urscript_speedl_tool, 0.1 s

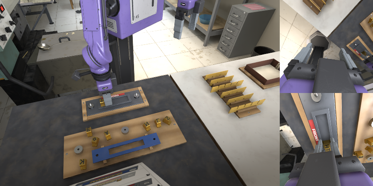R -136 493 451, 0 100 0, 29 0 -96, 27. L 174 295 635, 0 100 0, -68 0 -73, 94. Base. Camera 526, -1 71 70, 100 1 0

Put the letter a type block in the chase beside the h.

speedl(in_tool([-0.001, 0.002, -0.088, 0.00, 0.00, 0.00]), a=5) # right
rq_move(165) # right
speedl(in_tool([0.000, 0.000, 0.000, 0.00, 0.00, 0.00]), a=5) # left
rq_move(0) # left
set_base([0.000, 0.000, 0.00])
